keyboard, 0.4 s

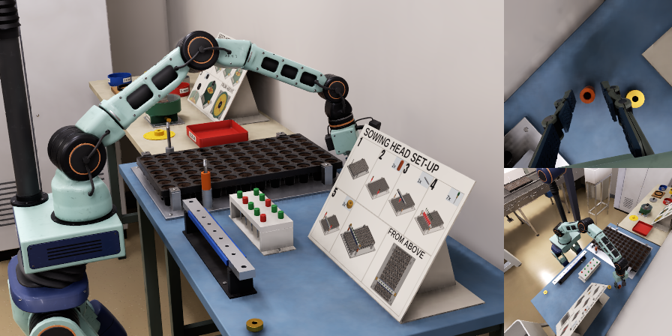R 255 729 1839, 26 97 -3, -14 0 -99, 48. Base. Camera 1656, -1 34 94, 100 4 0

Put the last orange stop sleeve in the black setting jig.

> f1 x40
